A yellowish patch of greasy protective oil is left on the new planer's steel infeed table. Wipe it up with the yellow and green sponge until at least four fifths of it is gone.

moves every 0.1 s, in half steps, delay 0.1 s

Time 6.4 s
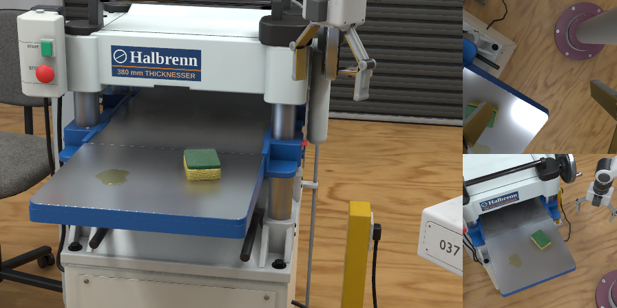C519 R543587578500600500560500420144

hold
R488506502499504503500
R469516509496510506500
R440528517493518511500
R416540526489524517496
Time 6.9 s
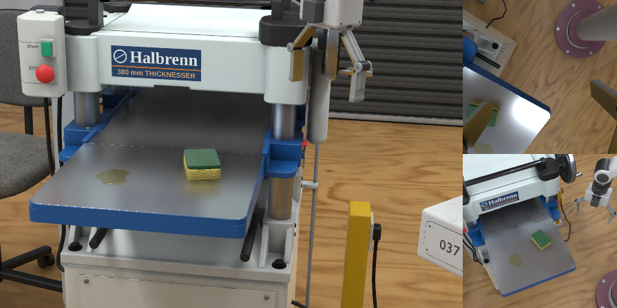C519 R539589579497600498557500418144

R397548533489530521500
R389554540487532524500
R387554547489534523500
R388554555490534525497
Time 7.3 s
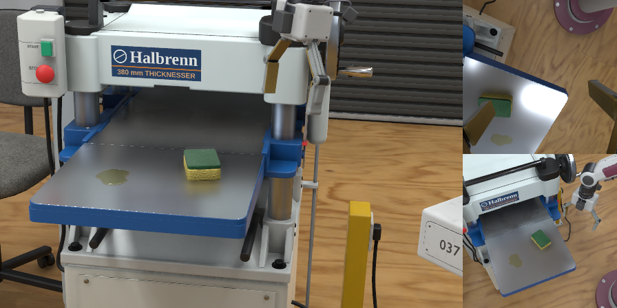C519 R522597585486599493542500409140

R393552562492532526500
R398550571492532526500
R403550573494530525500
R412554574496528523500
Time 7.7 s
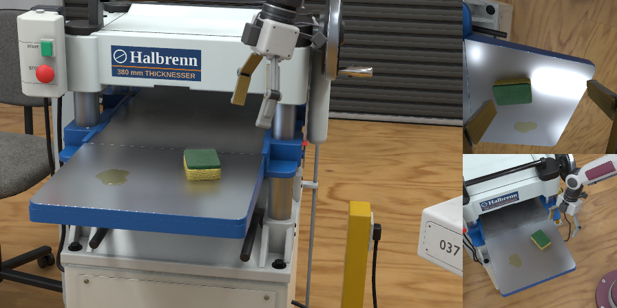C519 R505606595472596492525499403137

R427554563498522518500
R447552549500514513500
R468540531501508508500
R485524516
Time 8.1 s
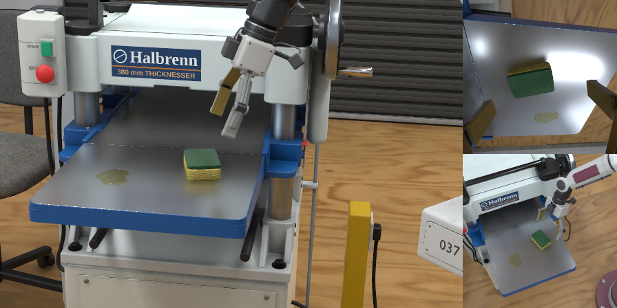C519 R495614604464593494516499401137

hold
R499502503
hold
hold
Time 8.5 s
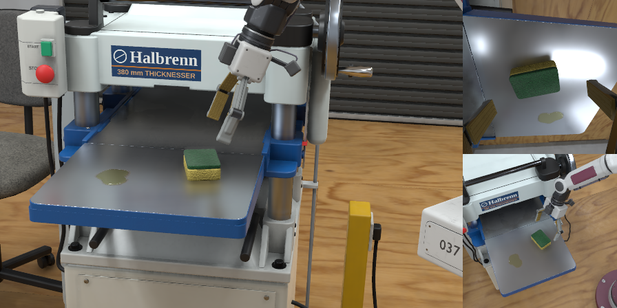C519 R494615605463593494515500401137

R494520506500500500496
R485540512500500500482
R474564511
R470572505
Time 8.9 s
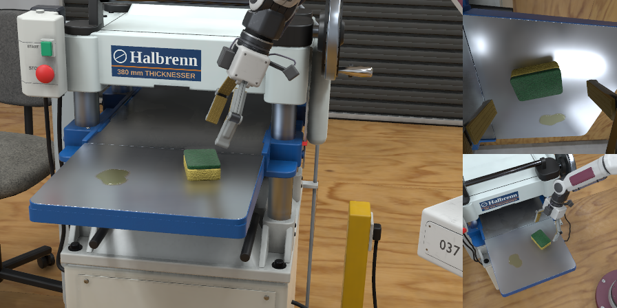C519 R493620606463593494515500401136

R472566499
R478554497
R487532500
hold
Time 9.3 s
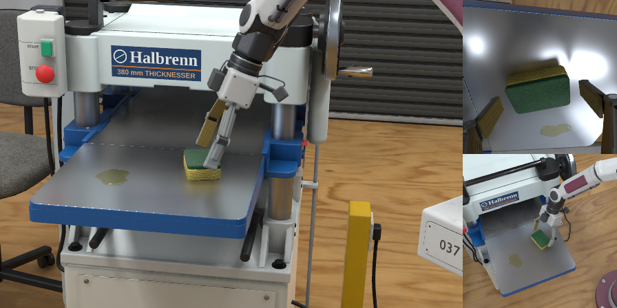C519 R488630606463593494515500401119

hold
R500502500500500500461
hold
hold
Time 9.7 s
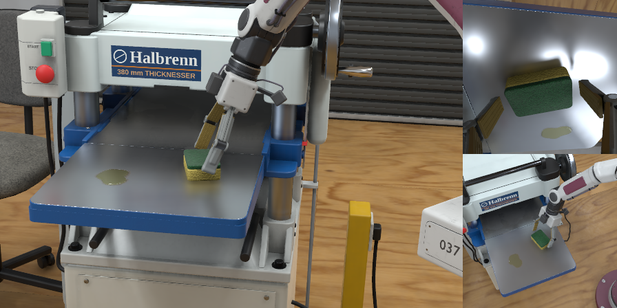C519 R488630606463593494515500401117

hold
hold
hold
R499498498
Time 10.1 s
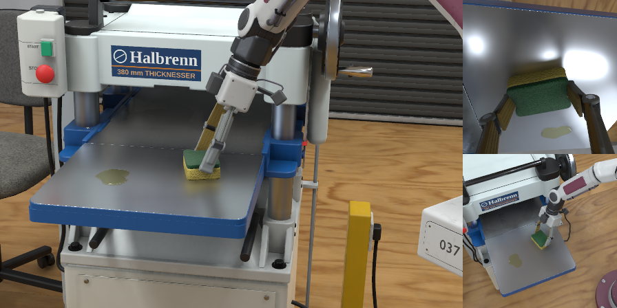C519 R488630606463593494515500401082

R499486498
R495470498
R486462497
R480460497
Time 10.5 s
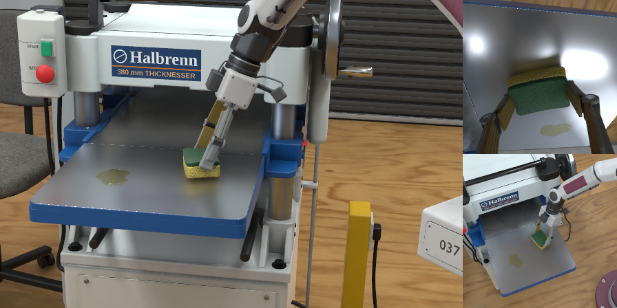C519 R488627606463593494515500401082

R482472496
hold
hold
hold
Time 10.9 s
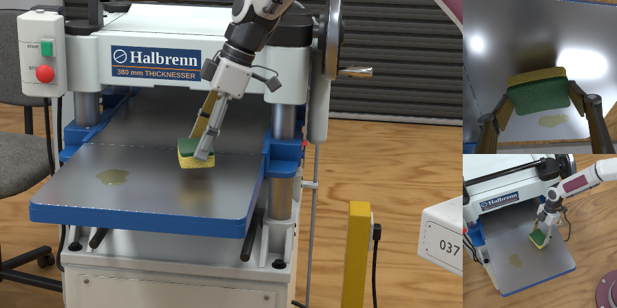C519 R485623605463593494515500401085

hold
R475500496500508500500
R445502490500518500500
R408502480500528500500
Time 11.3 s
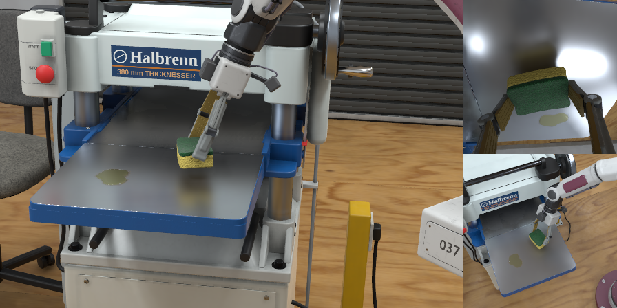C519 R482623605463593495512500401084

R382502474502536499500
R368500471500540500500
R363502469500542500500
R366506470501542502500
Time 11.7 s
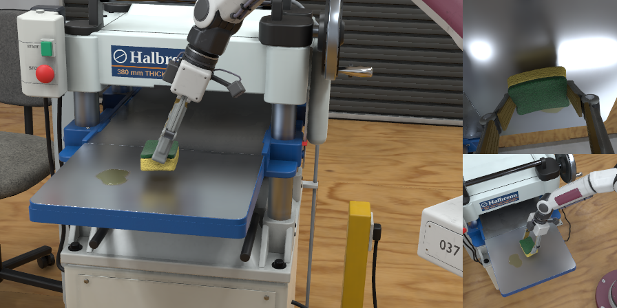C519 R463624601463593503491500400081

R375514473501538502500
R410526481501528502500
R450536490
R482536504501506502500
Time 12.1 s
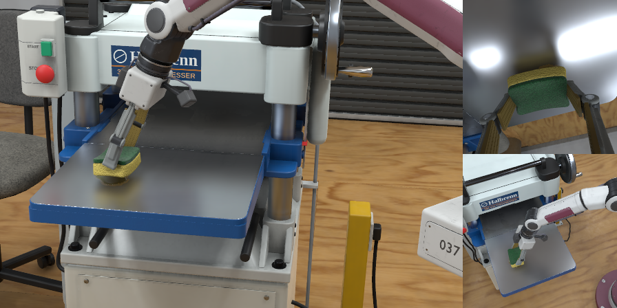C519 R446627597465593509474500404081

R498528513
R516516514
R527508505
R529504487
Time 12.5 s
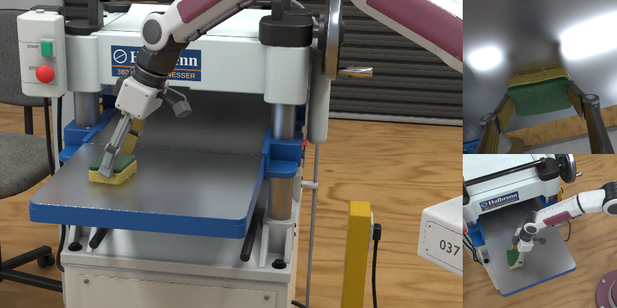C519 R447630599464593510473500404081

R517504470
R493504464
R472504470
R459502487
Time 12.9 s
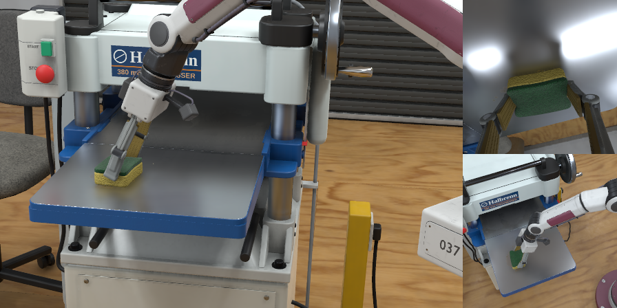C519 R449630595463593510473500404081

R454502508
R461502529
R476504545
R504502554
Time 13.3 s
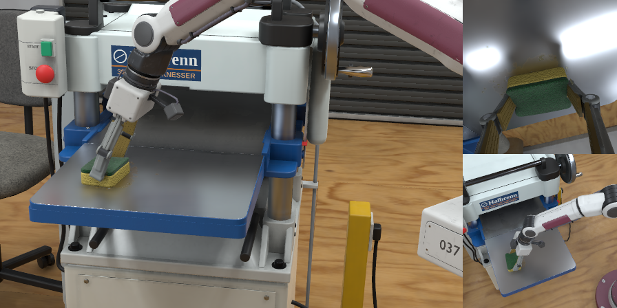C519 R442630596464593510473500404081

R533502550
R561502529
R577502500
R567502463
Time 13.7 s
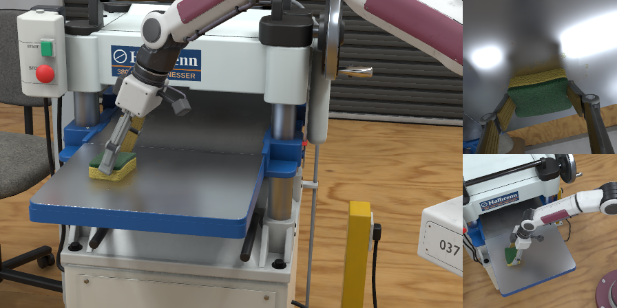C519 R449630603463593510473500404081

R546502434
R502502423
R463502428
R429502456
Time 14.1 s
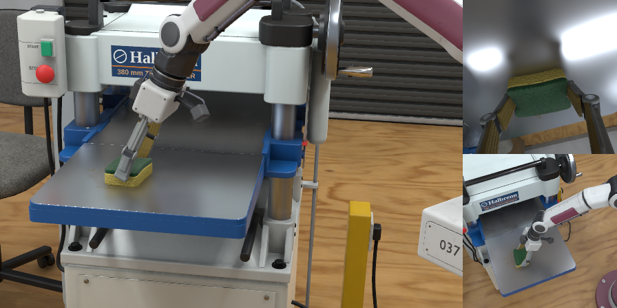C519 R453631594463592510473500404081

R411502490
R414502527
R429502556
R468502575
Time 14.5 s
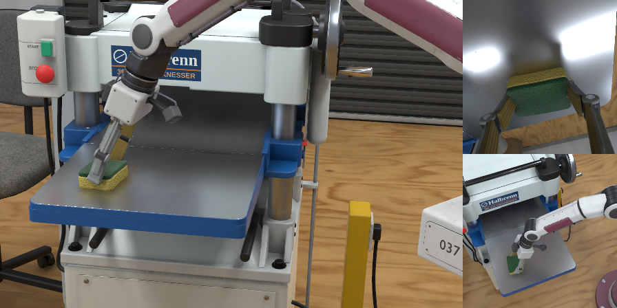C519 R439630593464593510473500404081

R506500583
R546492568
R573484548
R590472525501494502500
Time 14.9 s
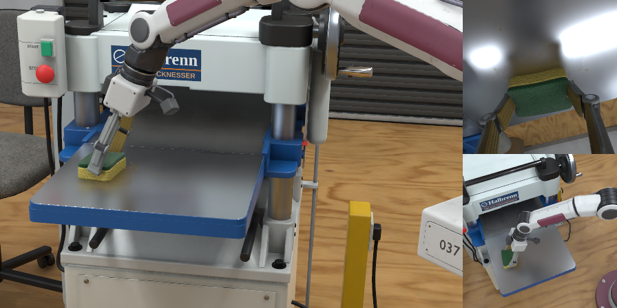C519 R443630604464593510473500404081

R602466512502484499500
R617472505500472500500
R630486502499462498500
R639498501499454498500
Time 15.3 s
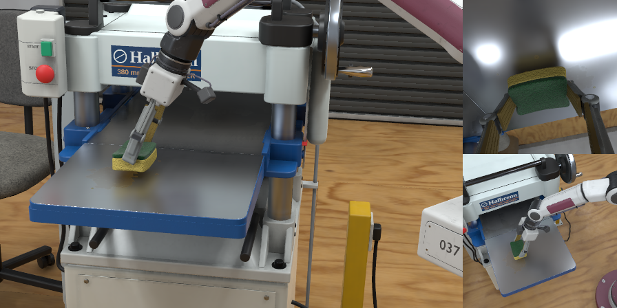C519 R461625606462592506485500401081

R639502501499452498500
R621504501500456500500
R600502500500466500500
R563502498499478498500
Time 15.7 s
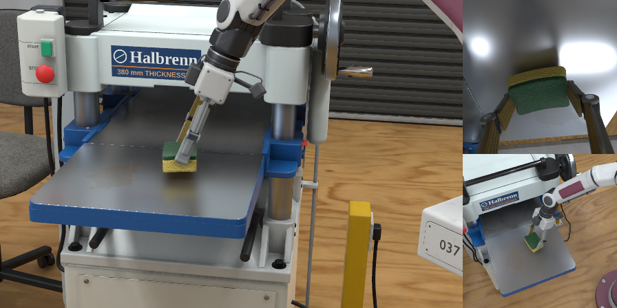C519 R480626606462592498507500400081

R532500499499488498500
hold
hold
R500502500
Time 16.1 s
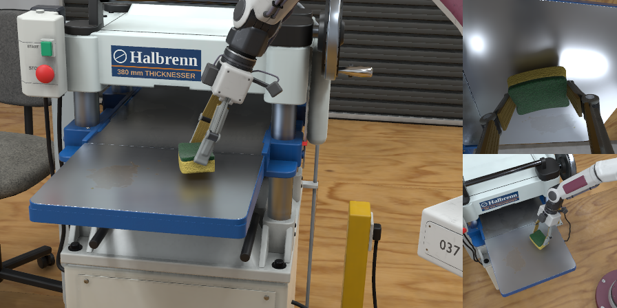C519 R486626606462593495515500401081

hold
R500508500
R500522500
R500530500500500500537
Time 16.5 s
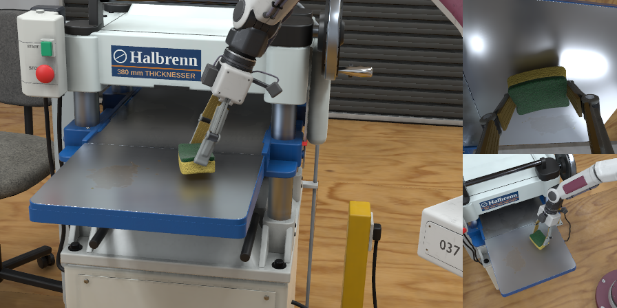C519 R486626606463593495515500401081

hold
hold
hold
hold
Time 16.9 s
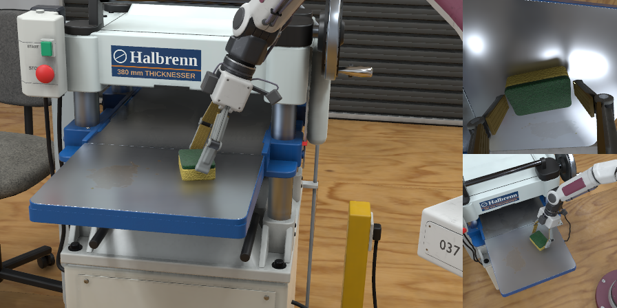C519 R486630606463593495515500401118

hold
R504492501500500500508
R511474500
R522448501500500500510
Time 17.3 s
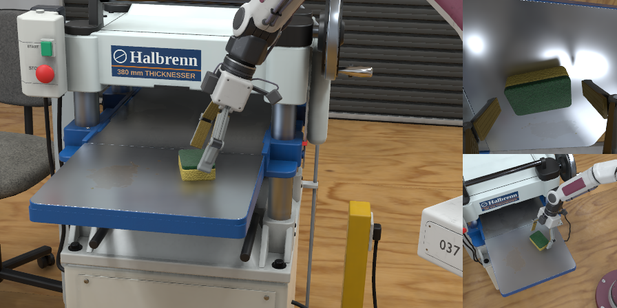C519 R486629606463593495515500401126

R532424501
R542408498
R549400489
R550404484
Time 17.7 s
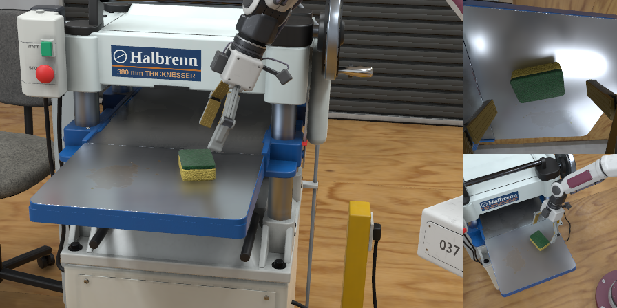C519 R492615605462593495515501401136

R544420482
R531444487
R518470491
hold
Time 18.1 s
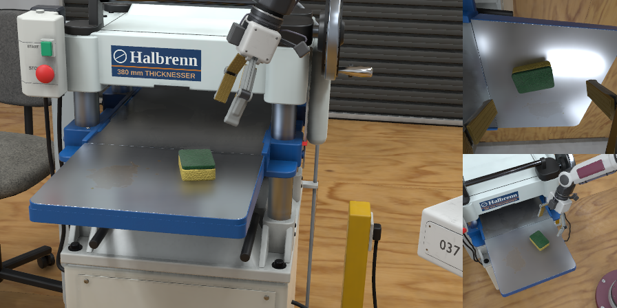C519 R498604603462593495515500401136

R502496499
hold
hold
hold
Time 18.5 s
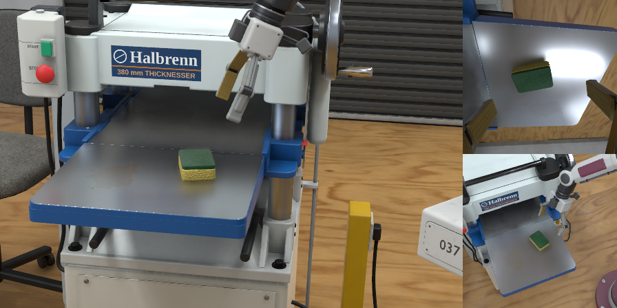C519 R499604603463593495515500401136

hold
hold
hold
hold
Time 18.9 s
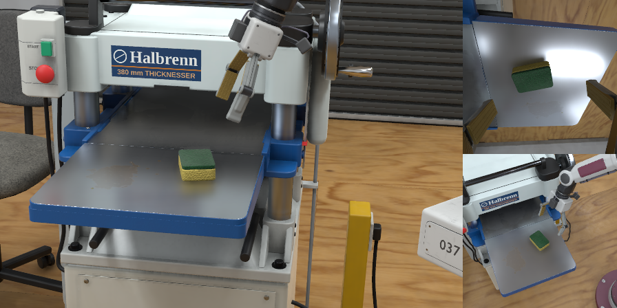C519 R499604603463593495515500401136

hold
hold
hold
hold
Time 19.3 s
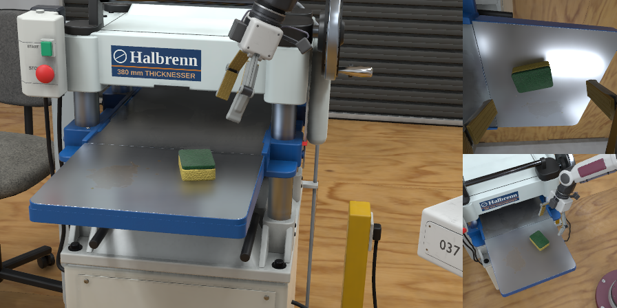C519 R499604603463593495515500401136

hold
hold
hold
hold
